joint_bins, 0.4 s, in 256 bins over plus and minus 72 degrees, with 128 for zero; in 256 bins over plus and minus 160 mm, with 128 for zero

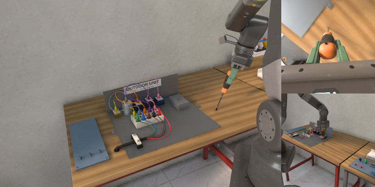R joints 66 26 99 20 50 -81, 228 -387 943, 28 1 -96, 4 -100 0, 31. Torso joints 438. Base. Camera 168 496 1333, 43 -78 -46, -89 -44 -10

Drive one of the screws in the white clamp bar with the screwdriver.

128 125 127 127 131 129 50 128 128 128 128
